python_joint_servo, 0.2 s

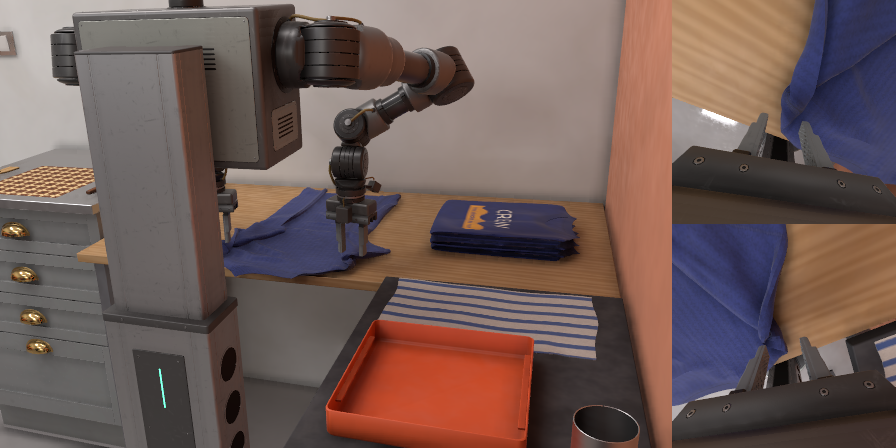R joints 80 27 -124 124 -61 -28 14, 338 -207 57, 0 0 -100, -20 -98 0, 44. L joints 80 16 -124 121 -62 -26 22, 341 150 56, 0 1 -100, 19 -98 0, 44. Torso joints 840. Base. Camera -1057 -637 628, 90 30 -33, 31 -95 -4
right.servo_j([1.395, 0.466, -2.169, 2.163, -1.061, -0.493, 0.249])
right.gripper.move(0.044)
left.servo_j([1.400, 0.278, -2.159, 2.107, -1.091, -0.457, 0.390])
left.gripper.move(0.044)
torso.move(0.840)
base.move(0.000, 0.000, 0.000)

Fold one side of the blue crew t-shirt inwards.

right.servo_j([1.445, 0.497, -2.159, 2.212, -1.085, -0.461, 0.345])
left.servo_j([1.448, 0.305, -2.139, 2.159, -1.117, -0.424, 0.493])
